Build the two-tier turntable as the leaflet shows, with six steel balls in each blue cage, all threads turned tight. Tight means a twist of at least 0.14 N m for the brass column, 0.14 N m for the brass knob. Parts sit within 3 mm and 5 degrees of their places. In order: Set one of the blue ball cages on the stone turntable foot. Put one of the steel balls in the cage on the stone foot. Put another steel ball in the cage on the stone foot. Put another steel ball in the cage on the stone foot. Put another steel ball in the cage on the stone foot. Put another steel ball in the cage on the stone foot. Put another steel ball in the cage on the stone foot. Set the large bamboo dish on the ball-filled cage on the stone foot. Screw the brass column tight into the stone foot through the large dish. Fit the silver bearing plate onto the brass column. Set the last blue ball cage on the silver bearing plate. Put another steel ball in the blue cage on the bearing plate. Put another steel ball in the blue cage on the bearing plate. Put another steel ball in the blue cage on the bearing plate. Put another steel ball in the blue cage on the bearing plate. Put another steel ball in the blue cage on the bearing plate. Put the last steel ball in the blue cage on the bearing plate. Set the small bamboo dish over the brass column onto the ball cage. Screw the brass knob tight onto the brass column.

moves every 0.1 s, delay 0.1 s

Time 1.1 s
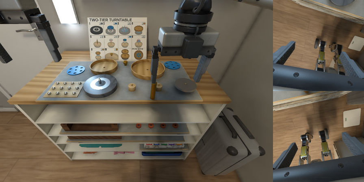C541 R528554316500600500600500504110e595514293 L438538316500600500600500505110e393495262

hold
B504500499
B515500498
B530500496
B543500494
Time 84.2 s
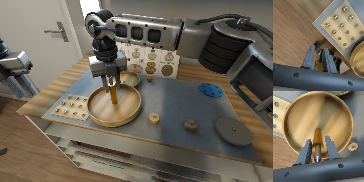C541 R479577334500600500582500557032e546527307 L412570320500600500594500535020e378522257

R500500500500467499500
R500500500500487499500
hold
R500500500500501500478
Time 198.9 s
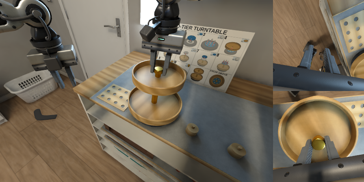C541 R520559335500600500426500568031e578497293 L442570331500600500594500534027e393517278

R501499500500556500500
R500499500500557500500
R500499500499557500500e490486493
R500499500500552500510
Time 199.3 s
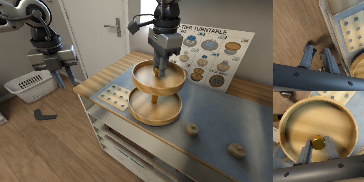C541 R520559335500600500490500599031e576492290 L442570331500600500594500534027e393517278

R500499500500533499509
hold
R500500500499502500500
R500500500500496500500
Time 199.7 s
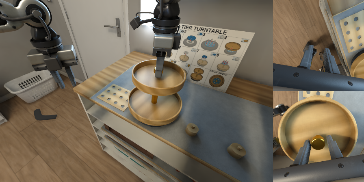C541 R520559335500600500519500598040e574490289 L442570331500600500594500534027e393517278

R500500500500478500500
R500500499500457500500
R501501500500447500500
R500501500500446500500
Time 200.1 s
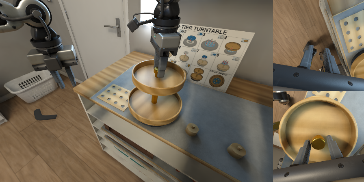C541 R520559335500600500468500595040e576493291 L442570331500600500594500534027e393517278

R500500500500446500500
R500500500500446500500
R500500500500445500500e504509505
R500500500500445500500
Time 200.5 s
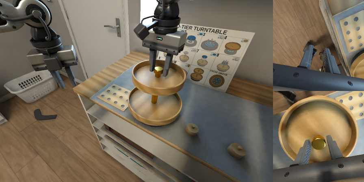C541 R520559335500600500410500543040e579498294 L442570331500600500594500534027e393517278

R500500500500446500500
R500501500500446500500
R500500500500445500500
R500500500500445500500
